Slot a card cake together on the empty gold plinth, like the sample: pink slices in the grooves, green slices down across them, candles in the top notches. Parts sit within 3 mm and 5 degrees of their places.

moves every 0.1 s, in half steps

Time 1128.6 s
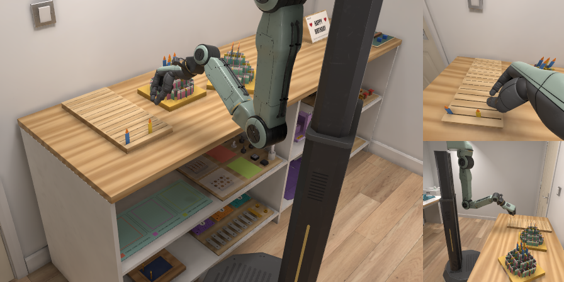C534 R457693595458587474445498583000t519544649i521569650m508552590r487548580e547673522

R494544456498502501500
R496540481
R501526497
hold
hold
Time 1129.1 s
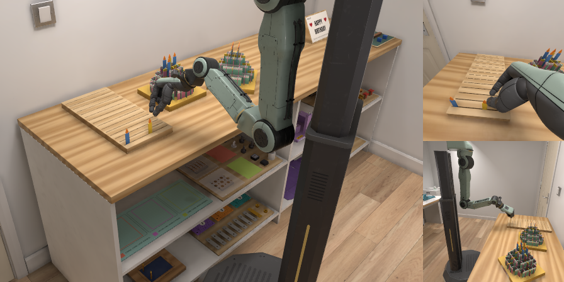C534 R456700591457586474446499584000t519544649i521569650m508552590r487548580e552672516

hold
hold
R495510496
R490522490499500498500
R489530488
R489530488
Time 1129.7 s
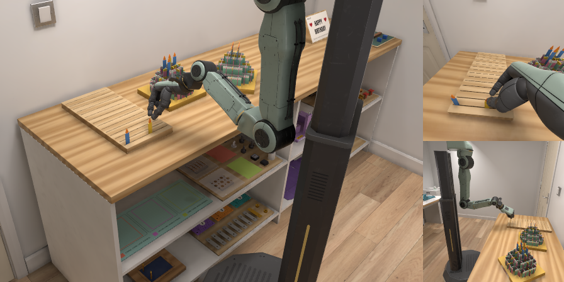C534 R455704589458587473446500584000t519544649i521569650m508552590r487548580e553672516

R490524490
R494518495
R498508497
hold
R500500500
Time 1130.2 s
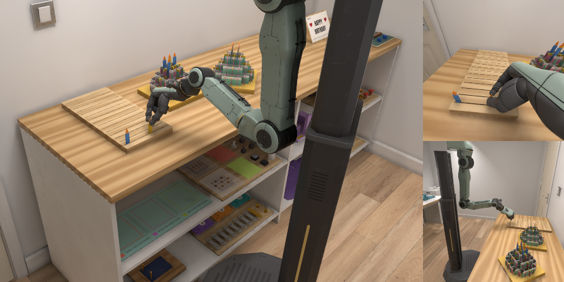C534 R453708588458587473446500584000t519544649i521569650m508552590r487548580e554672516

Rt500501500i500498500
Rt500504500i501495500
hold
Rt500504500i501494500
hold
R500492500t500503499i500496498m500500499r500500499
